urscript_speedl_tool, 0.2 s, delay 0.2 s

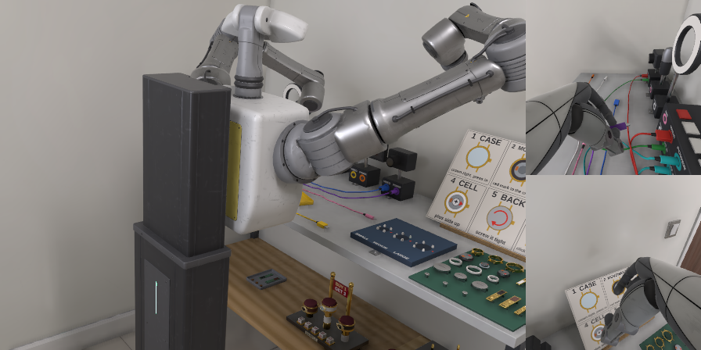R 553 259 1496, 6 81 58, 99 0 -10, 22, tips 15 24 122, 17 77 124, 7 47 80, -11 44 71. L 137 518 2017, 21 87 45, 90 0 -44, 0, tips 18 -41 122, 19 -61 123, 7 -49 67, -11 -47 59. Base. Camera 655, 2 32 95, 100 -6 0

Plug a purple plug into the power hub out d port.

speedl(in_tool([0.000, 0.000, 0.000, 0.00, 0.00, 0.00]), a=5) # right
rq_move(200) # right
set_thumb([0.000, 0.000, 0.000]) # right
set_index([0.000, 0.000, 0.000]) # right
set_middle([0.000, 0.000, 0.000]) # right
set_ring([0.000, 0.000, 0.000]) # right
speedl(in_tool([-0.040, 0.093, 0.095, -0.30, -0.07, 0.53]), a=5) # left
rq_move(255) # left
set_thumb([0.000, 0.000, 0.000]) # left
set_index([0.000, 0.000, 0.000]) # left
set_middle([0.000, 0.005, 0.006]) # left
set_ring([0.000, 0.006, 0.008]) # left
set_base([0.000, 0.000, 0.00])
